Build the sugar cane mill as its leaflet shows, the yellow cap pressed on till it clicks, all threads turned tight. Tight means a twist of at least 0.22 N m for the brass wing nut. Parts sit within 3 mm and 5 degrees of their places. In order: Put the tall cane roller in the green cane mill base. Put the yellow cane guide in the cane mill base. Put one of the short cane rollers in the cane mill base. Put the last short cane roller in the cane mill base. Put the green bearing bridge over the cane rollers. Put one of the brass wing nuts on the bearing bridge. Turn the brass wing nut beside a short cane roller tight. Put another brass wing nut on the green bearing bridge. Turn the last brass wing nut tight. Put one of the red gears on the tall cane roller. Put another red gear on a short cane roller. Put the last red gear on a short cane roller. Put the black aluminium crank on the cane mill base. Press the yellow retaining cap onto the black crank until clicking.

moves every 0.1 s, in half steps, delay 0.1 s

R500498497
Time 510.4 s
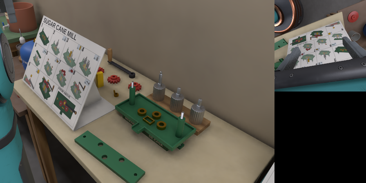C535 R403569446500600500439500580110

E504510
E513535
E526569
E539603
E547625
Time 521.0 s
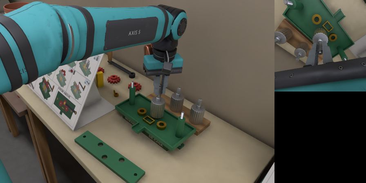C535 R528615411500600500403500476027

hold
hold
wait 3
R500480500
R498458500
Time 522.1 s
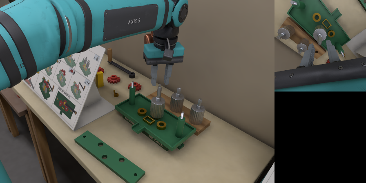C535 R526603414500600500403500476050

R438498600492498498500
R431518612
R426524613494500499500
R422528612494500499500
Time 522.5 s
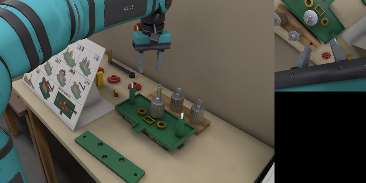C535 R516604430501600496403500475050

R416530609494500499500
R410530603494500499500
R403530597494500499500
R399528590494500500500
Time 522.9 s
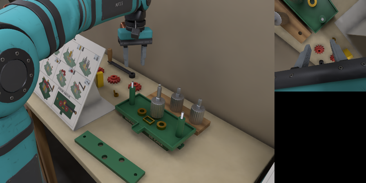C535 R503609448502600492403500475050

R394530584494500500500
R389530577494500500500
R386530574494500499500
R385530570494500499500
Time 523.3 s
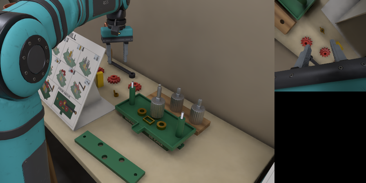C535 R486614461503599488403500475050

R398544560
R417558549
R447564530498500501500
R471558515
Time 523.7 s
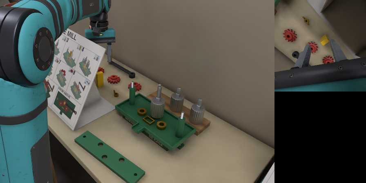C535 R471622470504599486403500475050

R488538505
R496520499
hold
hold
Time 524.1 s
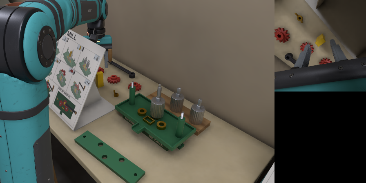C535 R470627471503599485403500475050

hold
R501506498502496501500
R501516498502490499500
R501530498501488498500
R501538498501488498500
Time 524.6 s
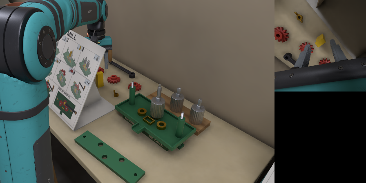C535 R470630471504599486404500471050

R501540498500492500500
R501536498
hold
R499510497
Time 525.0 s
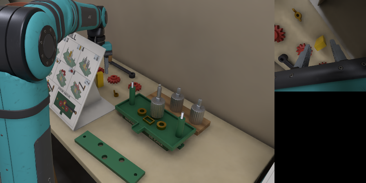C535 R470636471505599486405500468050

hold
hold
R501498496500500500460
R501496496500500500460
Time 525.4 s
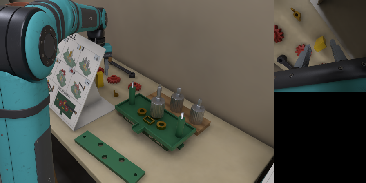C535 R470637471505599486405500468037

R501496496500500500463
hold
R499498497
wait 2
R501478498
R506458496500498500500
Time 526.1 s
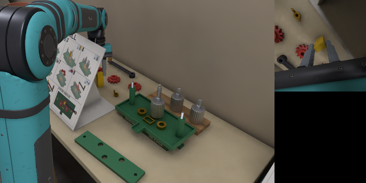C535 R470636471505599486405500468030

R523432487500488500500
R545418473500474500500
R574420460500458500500
R594428447500444500500
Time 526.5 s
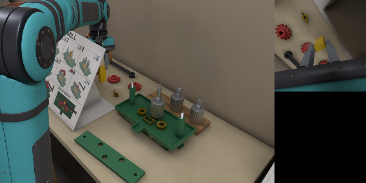C535 R476625468506599486409500457030

R609436441501438498500
R613440438501434498500
R612440434501432498500
R607440428500430497500
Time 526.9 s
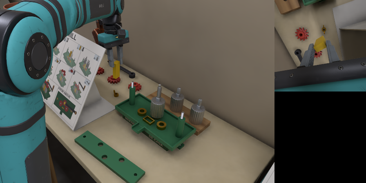C535 R493616459510599490430500429030

R599440419500430497500
R589438410500428497500
R578438400499428498500
R567436392499428498500
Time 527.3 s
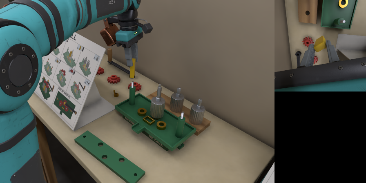C535 R508607446514599495463500407030

R555438385499430498500
R544440379499430498500
R534440376500432498500
R529446375500434498500
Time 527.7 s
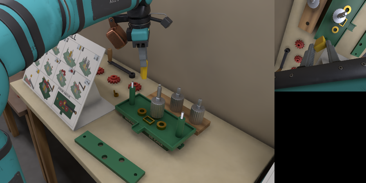C535 R516597427515599501501500400030

R525468378500436500500
R522494386500440500500
R515534409498452500500
R510564436499468498500
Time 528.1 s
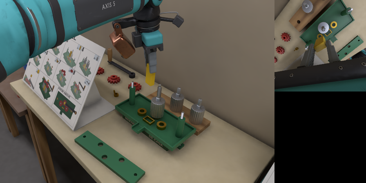C535 R520595409513599506534501406030

R504586465499482497500
R501592483
R499592493
R500590496
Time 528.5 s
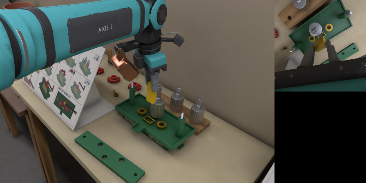C535 R521609405514599506541500409030

R499580497
R499566497
R498540499
R498520499
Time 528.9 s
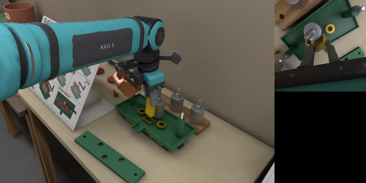C535 R521621405514599506541500409030

hold
hold
hold
R497506497
R497518497
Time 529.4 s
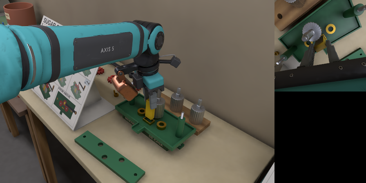C535 R521622405514599506541500409030

R497526497
R499530497
R499522497
hold
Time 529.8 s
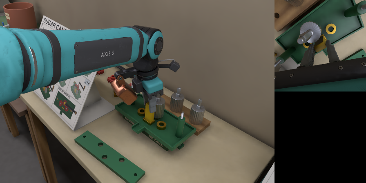C535 R521627405514599506541500409030

hold
hold
R498500499499500502510
R498500499499500502507
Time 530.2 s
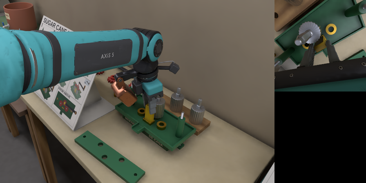C535 R520627405514599506542500409030

hold
hold
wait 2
R499478497
R499456497
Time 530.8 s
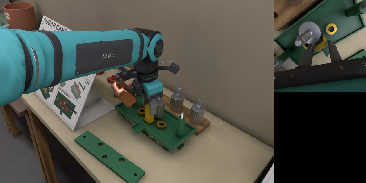C535 R520627405513599506541500409037

R500424500
R502402501500502500500
R509388509500512500500
R519388515499526502503
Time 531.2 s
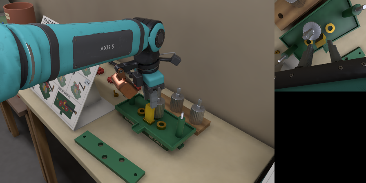C535 R521616405513599506541500409037

R537410531499548506500
R551442544499566508500
R560478555499580510500
R563504559497584512500
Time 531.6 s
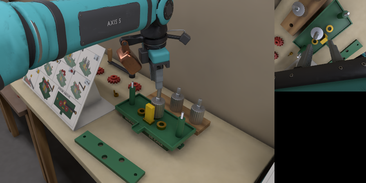C535 R526602410511599503516501401040

R564516559501586512500
R565522559502586510500
R564522560503586510500
R563526560504584509500
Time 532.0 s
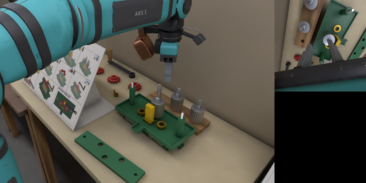C535 R537604420505600498469500405040

R558540555506576509500
R550554546506566506500
R533562531502544503500
R517558517501524502500
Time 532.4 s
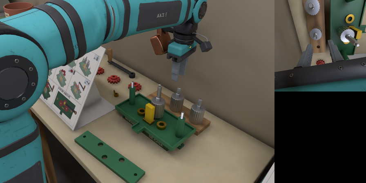C535 R546611428500600499433500426040

R506538506
R500520500
hold
hold
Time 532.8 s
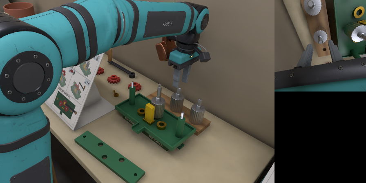C535 R547618430500600500428499430040

hold
R500514497
R500530497
R500542497
